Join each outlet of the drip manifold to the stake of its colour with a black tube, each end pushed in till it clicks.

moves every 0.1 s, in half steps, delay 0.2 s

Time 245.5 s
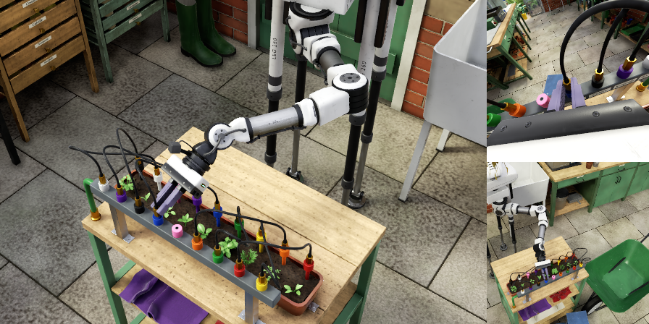C546 R445782487437548439431501572013e565751558

R501532497506498494500
R501536497
R499536498
R501532497
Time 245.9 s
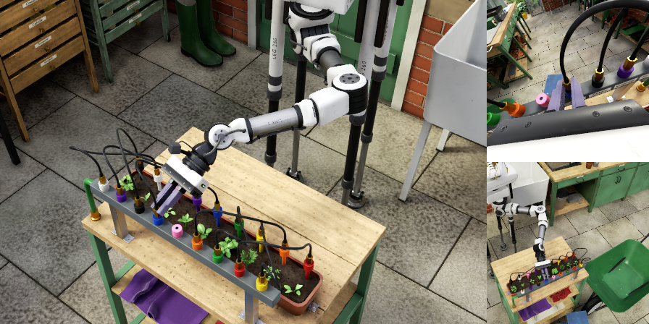C546 R445784487437549439430501572013e564751558

R501534497
R501536497506500494500
R501538497
hold
R501540497508500493500
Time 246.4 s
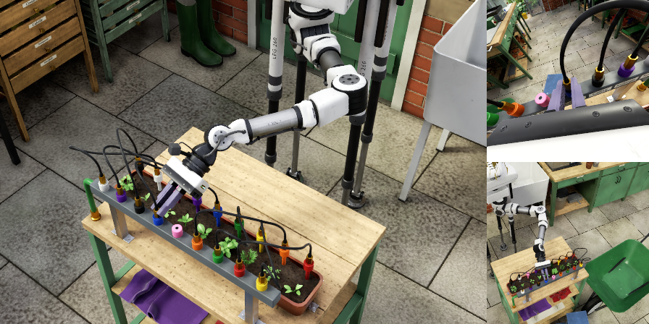C546 R445784487437548439431500572013e564752558

hold
hold
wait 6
R502530499504498495500
R502518499502498499500
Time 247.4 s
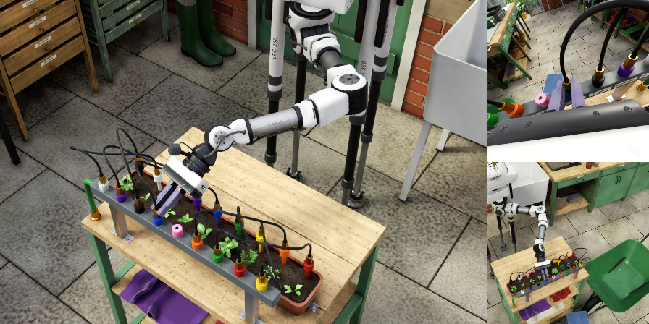C546 R445784487437549439431500572013e564752558

R502510499500500500500
R502504499500500500500
hold
hold
